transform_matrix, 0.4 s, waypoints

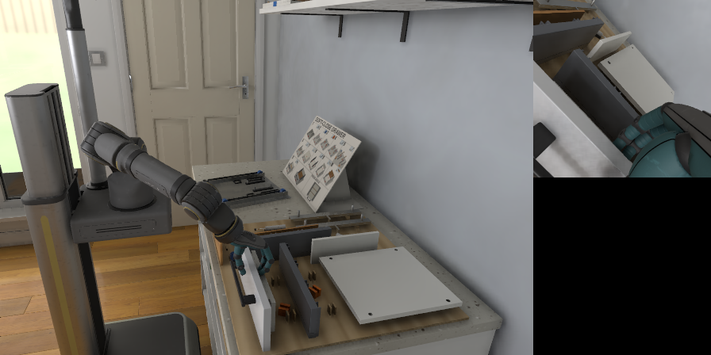R 352 -459 111, 0 0 -100, 100 -1 0, 28, tips 13 19 104, 18 60 105, 3 60 105. Base. Camera 197 -1162 627, 24 90 -37, 97 -25 2
matrix: 0.007 1.000 -0.001 0.352 1.000 -0.007 -0.004 -0.459 -0.004 -0.001 -1.000 0.111; gripper: 0.028; thumb: 0.013 0.019 0.104; index: 0.018 0.060 0.105; middle: 0.003 0.060 0.105
base: 0.000 0.000 0.000

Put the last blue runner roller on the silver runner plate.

matrix: 0.013 1.000 0.000 0.352 1.000 -0.013 0.001 -0.459 0.001 0.000 -1.000 0.110; gripper: 0.018; thumb: 0.013 0.024 0.104; index: 0.018 0.055 0.105; middle: 0.003 0.055 0.105
